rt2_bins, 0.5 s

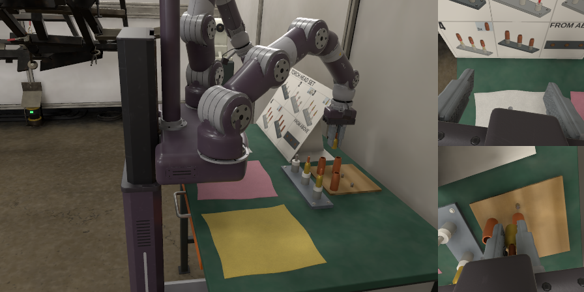R 504 70 933, 0 0 -100, 100 -8 0, 17. L 296 367 1076, 47 3 -88, -12 -99 -9, 94. Base. Camera -97 -981 1414, 17 90 -41, 99 -16 4

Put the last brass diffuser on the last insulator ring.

0 60 124 130 128 128 128 222 128 128 128 128 128 128 0 128 128 128
